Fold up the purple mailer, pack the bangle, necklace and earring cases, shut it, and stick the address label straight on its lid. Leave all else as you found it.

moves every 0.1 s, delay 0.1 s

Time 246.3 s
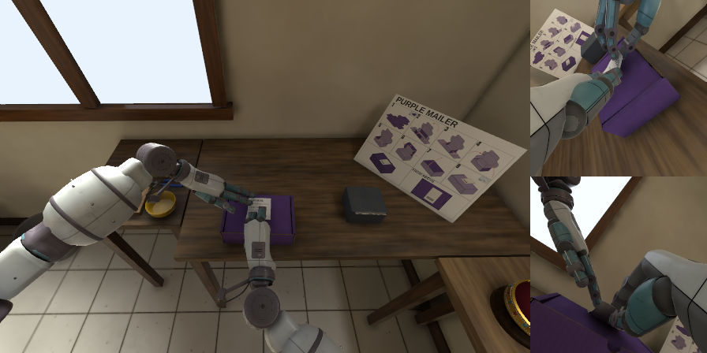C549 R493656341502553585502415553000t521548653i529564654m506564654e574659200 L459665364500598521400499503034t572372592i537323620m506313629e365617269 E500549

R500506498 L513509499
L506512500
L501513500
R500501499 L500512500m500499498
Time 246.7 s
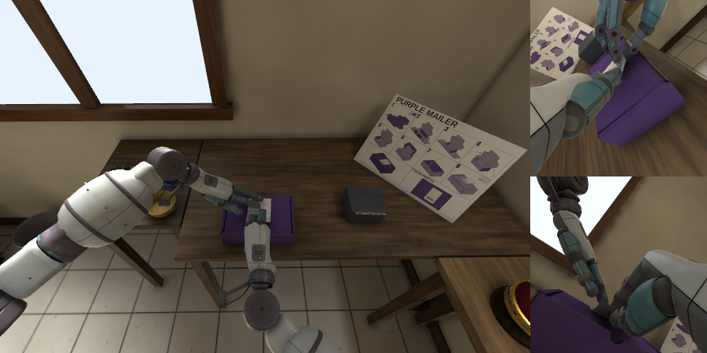C549 R493658341502553585502415553000t521548653i529564654m506564654e574659200 L462668364500598521400500503034t572372592i537323620m506312628e368619270 E500549

L500512499m500499498
R500501500 L501513499m500499498
L501515499i501500500m501505504
L501516500m501505504
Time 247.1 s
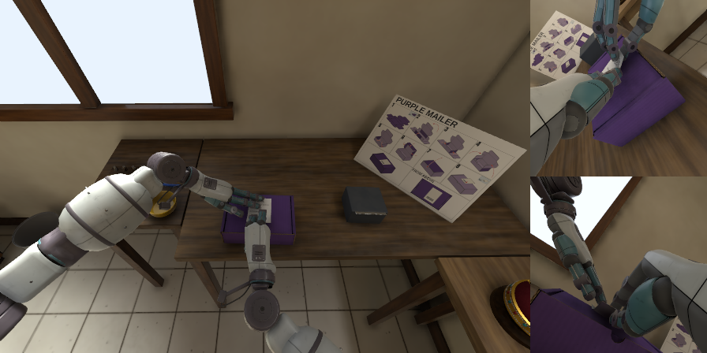C549 R493658341503553585502415553000t521548653i529564654m506564654e575659201 L463671364505598521400505503036t572372592i537321618m505310625e368621268 E500549

L501514500m502501499
Lm502505504
Rt500510497 Li502502502m502504502
Li502505505m503503501
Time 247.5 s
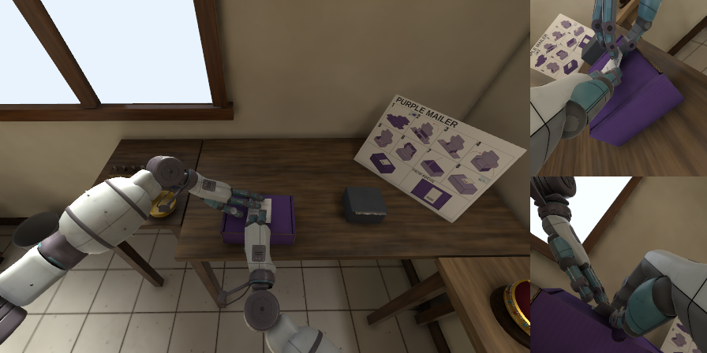C549 R493658341503553585502415553000t521548653i529564654m506564654e575659200 L463672364507597521400507503038t572372592i537319615m505308622e368622267 E500549

L501508499m503504503
Li503505506m503504504
Li503507509m503504506
R500499501t500505498i500497499m500498499 L500505499i503508510m503505507
